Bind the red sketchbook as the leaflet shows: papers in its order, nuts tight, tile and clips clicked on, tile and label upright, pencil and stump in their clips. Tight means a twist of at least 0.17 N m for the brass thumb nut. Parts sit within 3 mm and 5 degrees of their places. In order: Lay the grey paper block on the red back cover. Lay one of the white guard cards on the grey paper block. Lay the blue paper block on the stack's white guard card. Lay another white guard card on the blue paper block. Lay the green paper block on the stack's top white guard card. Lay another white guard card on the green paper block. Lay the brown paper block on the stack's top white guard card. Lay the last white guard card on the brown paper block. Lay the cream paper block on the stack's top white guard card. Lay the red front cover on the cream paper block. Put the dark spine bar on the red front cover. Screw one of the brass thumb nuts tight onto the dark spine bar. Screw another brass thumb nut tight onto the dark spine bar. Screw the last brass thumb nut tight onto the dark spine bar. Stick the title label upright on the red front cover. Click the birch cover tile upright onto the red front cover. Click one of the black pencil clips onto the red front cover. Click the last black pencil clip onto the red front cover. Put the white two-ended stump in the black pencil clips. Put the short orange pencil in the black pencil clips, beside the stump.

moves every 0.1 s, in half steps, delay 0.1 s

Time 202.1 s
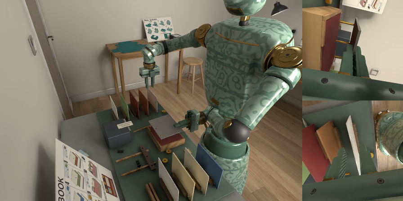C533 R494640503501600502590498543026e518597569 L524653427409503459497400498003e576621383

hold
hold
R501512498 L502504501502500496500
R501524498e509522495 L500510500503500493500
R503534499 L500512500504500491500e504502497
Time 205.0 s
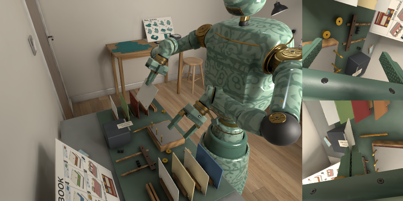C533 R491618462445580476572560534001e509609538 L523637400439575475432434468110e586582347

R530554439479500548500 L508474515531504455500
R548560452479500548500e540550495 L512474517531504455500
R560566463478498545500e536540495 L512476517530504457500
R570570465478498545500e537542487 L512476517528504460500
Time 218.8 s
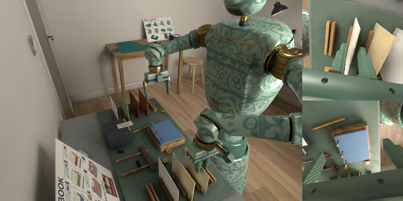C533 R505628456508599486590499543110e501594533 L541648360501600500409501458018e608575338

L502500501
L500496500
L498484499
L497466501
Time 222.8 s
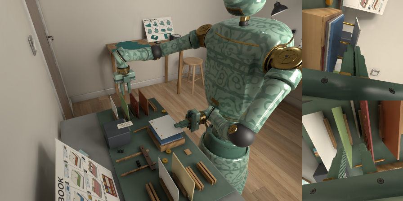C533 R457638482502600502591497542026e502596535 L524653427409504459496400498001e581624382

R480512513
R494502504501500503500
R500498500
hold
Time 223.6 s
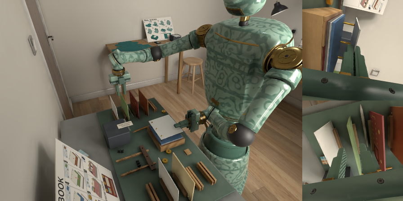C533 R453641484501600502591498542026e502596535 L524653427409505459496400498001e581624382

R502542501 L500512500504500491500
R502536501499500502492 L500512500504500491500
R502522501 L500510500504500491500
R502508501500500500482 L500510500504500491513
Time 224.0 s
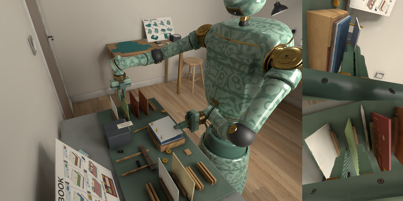C533 R453650484501600502591499542018e504601535 L524656427410513459488401494001e581624381

hold
hold
L502500501
R500496500 L504500500
R502484501 L518498500
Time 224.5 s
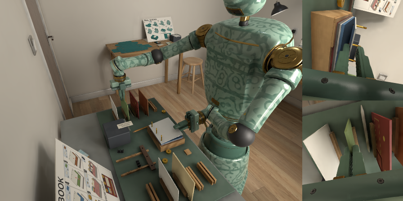C533 R453650484501600502591498542003e504600535 L524657427410515459486401493014e581624381

R503468499 L532494498
R507450490 L545492486
R514440480498500504500 L552492472
R535448464492500516500 L547484454
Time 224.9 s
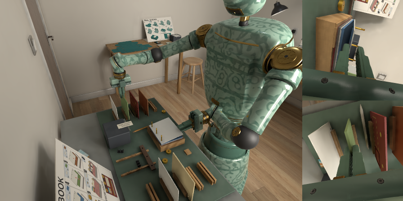C533 R454644484501600502591499542003e503598535 L530656425410516459486401493014e585625379

R560458449485500531500e515518538 L531474440501500498526
R575464441481500540500e520528536 L497466438506500483500
R580464436479500543500e519528525 L464460441515498465500
R580468436478498545500e518528509 L450454442519498456500
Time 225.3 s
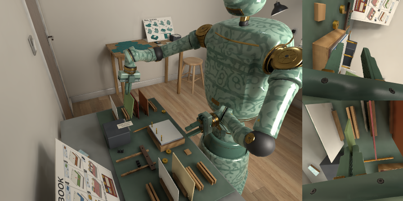C533 R465634473479598493588522541003e505600541 L536651414411521460480402491040e590619366

R580470436478498545500e515532492 L452454443521500452540e486392433
R582472437478498545500e514538476 L459454451524502451540e495390442
R579478438478500545500 L468458465525502452540e498396454
R574492443479500543500 L482464482526502455500e500410469
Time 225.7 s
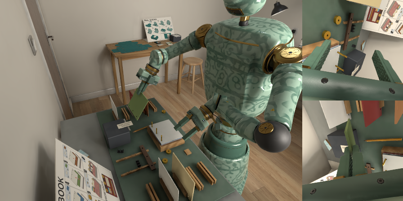C533 R482627460448582477574557536003e509607540 L525642402425556466448417477080e587596352

R574506449479500543500 L494468495528502456500
R573526455480500546500e535554470 L502470505531504455500
R569544462480500546500e533544478 L509474513531504455500
R567560468479500548500e534540481 L512474517531504455500
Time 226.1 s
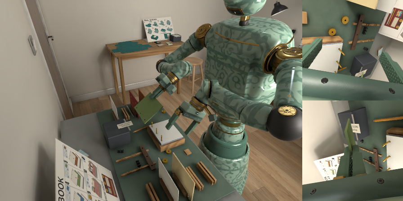C533 R498628448424556467550583525003e515618532 L523635400448584483424445464110e587580347

R564568473478498545500 L511474519531504455500
R562568477480498541500 L511474519529504458500
R556562481483498539500 L510476516527504462500
R543546485488498530500 L510482512521502470500
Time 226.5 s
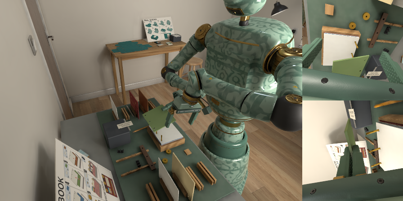C533 R512642442411522460519598510003e524627527 L525629404477597504411481459110e585572347

R529530490490500520500 L507486508514502480500
R516514494496500509500 L505494504507500490500
hold
L502500501500500500500
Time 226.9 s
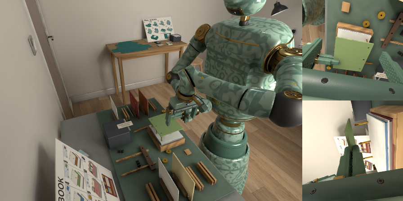C533 R519649439409504458503600503003e530632523 L526626405493598516409501458110e584570347

hold
L500500500
hold
R501502503499500502500 L498502490498500499460
R503510504 L494504471496500498460
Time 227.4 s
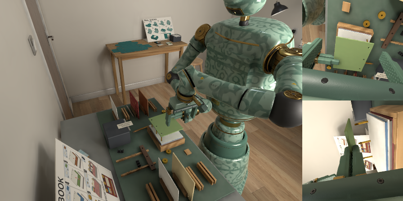C533 R519649440409504458503600503003e530632523 L526626405493599516409501459089e584570347

R503514504 L487508440495500497460
R502508501e498500495 L480512413491500496460
R500504500 L475514395489500495477
R498504499 L474514385488500497500
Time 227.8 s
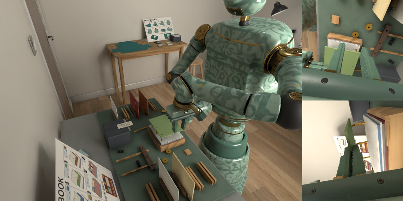C533 R520652440409503458502600503003e530632522 L522629387497599510409501459026e587571346

R500506500 L471516381487500496500
R503504499 L471516381487500496500
R502506501 L474522385488500497500
R500508500 L478532394492500498500
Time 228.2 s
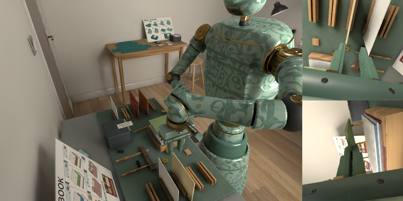C533 R520653440409503458502600503003e531633522 L517632365500600503409501459026e587572345

R500506500 L485534413
L489526439
L494516466
L497506488497500501500
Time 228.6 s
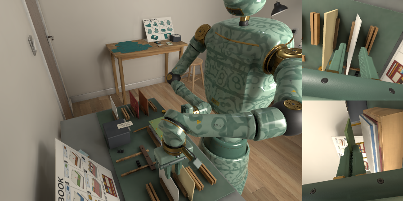C533 R520654440409503458502600503003e531633522 L514639348501600501409501459026e586576347

hold
hold
hold
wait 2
L499498502
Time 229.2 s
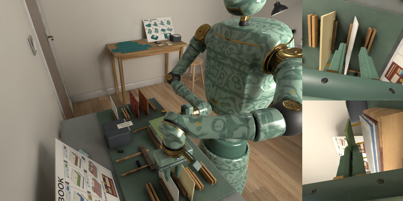C533 R519654440409503458502600503003e531633522 L513639347501600500409501459026e585577347

hold
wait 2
R502504501502500496500 L501518503
R500508500503500493500 L503536504
R500510500503500490500 L504542502499498502500
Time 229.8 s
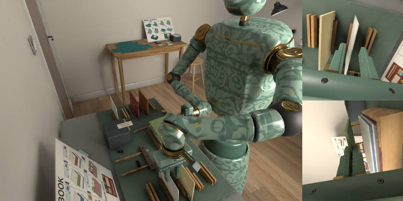C533 R520655440410505458504600504003e531633522 L513642348501600500409501459026e585578347

R500508500503500490500 L504538500499498502492
R500508500504500491500 L503522499
R500508500503500493511 L502506501500500500482
R500504500503500495500
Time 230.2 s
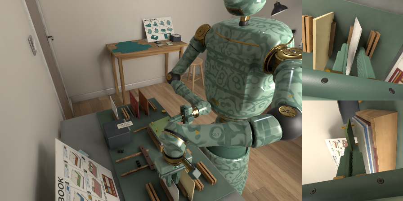C533 R519657440410513458511599507003e531633523 L514648348500600500409500458004e586582348

hold
L500500500
R503498504 L500496500
R511498514 L500484500
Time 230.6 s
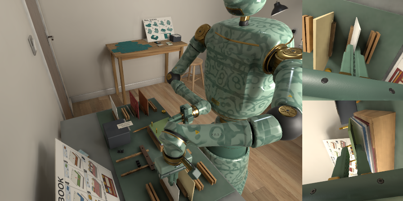C533 R519657440410515458513599508014e531633523 L514648348500600500409500458001e586582348

R518496527 L499468502
R518494544 L497450510
R512492557e498496546 L493442523498500504500
R495484564e485484553 L495448551491500518500
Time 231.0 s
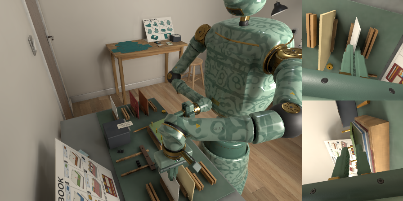C533 R523656448410515458513599507014e532633531 L513639350499600499409499458001e586577347

R476474564501502498526e474472558 L503460577484500532500
R452466539508502484500 L509464596481500540500
R434460512516500468500 L508464602481500544500
R424456501521500457500 L506466603482502547500
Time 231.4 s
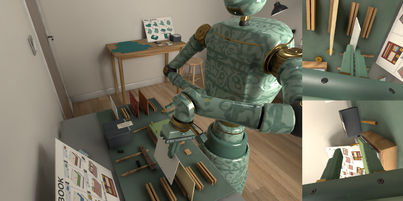C533 R515651457412525460522597512040e526627539 L514631366475596487413472460001e592575343

R427454500521500452540e446438516 L506470603481502544500
R438454499519498451540e450438507 L506474603479500543500
R454458498519498451540e456444499 L505478600480500546500
R474466499518498449500 L506490594480500546500
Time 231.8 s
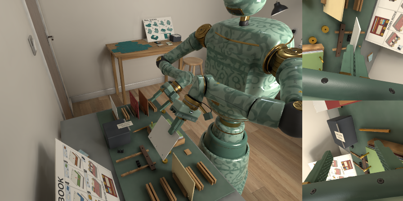C533 R499641457430564467557577527109e513612543 L515624391441576473431435468001e588577346

R492470498516496448500 L508506588480500546500
R508474497515496447500 L513526584480500546500
R517476497515496447500 L516544577478500545500
R521476497515496447500 L519560571478500545500
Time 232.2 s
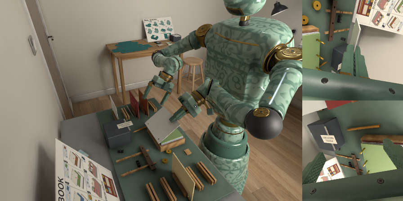C533 R499635456461589475581546536110e506602540 L518629409420547463457412480001e576594359

R523476498515496447500 L522572569478500545500e491612582
R523476498513496451500 L525572563479500543500e505602580
R521476497511496454500 L524562556482502538500e523592571
R519480498508498464500 L521548544486502529500e529572554
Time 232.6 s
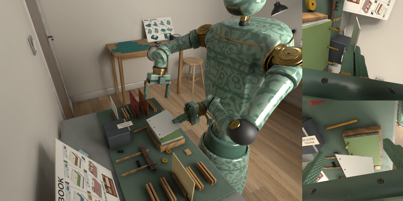C533 R503630456492598482590515541110e502595536 L522642422411517459484401493001e576612372

R512486499505498476500 L515534529491500518500e524546538
R506494501503498488500 L506518514496500509500e513522520
R502498501502500496500
hold
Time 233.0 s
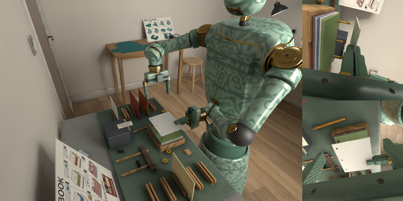C533 R505627456508599486591499542110e500591534 L524648427409503458497400498001e581623381

hold
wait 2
L501500498
hold
L501500498
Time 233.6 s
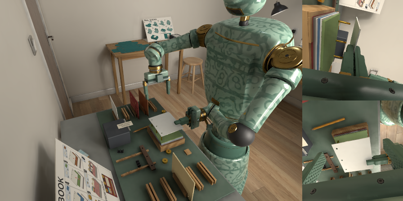C533 R505627456508599486591499542110e500591534 L524648427409504459496400498001e581623381

hold
hold
R493502514502500501460 L499506502
R483506532504500502460 L499512502
R468510551507500503460 L501512503499502502500
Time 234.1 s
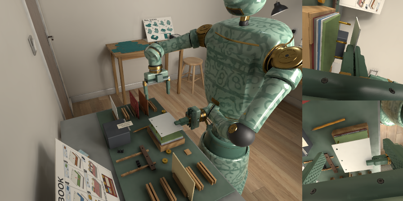C533 R504628458507599487591499542089e501590537 L524649427409504459496400498001e581623381

R459514567509500504460 L501506503
R450516580511500505460 L499504502
R447518587513500506489 L499506502
R445520591513500506500e519500556 L502506501
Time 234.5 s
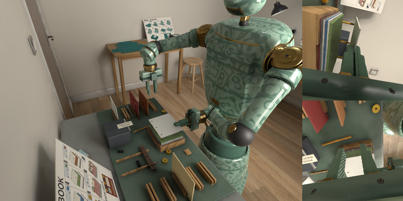C533 R494631473504600494591499542026e504589549 L524651427409503459497400499001e581623382

R446522589513500506500e521504553 L503504499
R454528578509500504500e524508547 L503506499501500498500
R462532564 L500508500
R475530548
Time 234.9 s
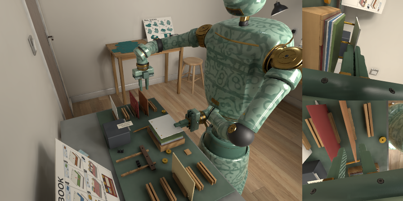C533 R484637491502600501591498542026e509591559 L524652427409503459497400498001e581624382

R485522531
R492510516
hold
R500498500
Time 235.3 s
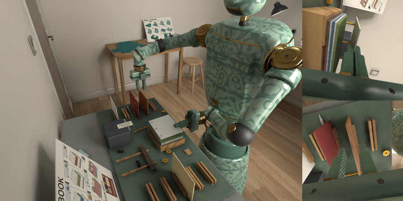C533 R481641497502600501591498542026e511592562 L524653427409504459497400498001e581624382

hold
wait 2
R500518500502500501500 L500502500502500496500
R500536500 L500506500503500493500
R502542501 L500506500504500491500
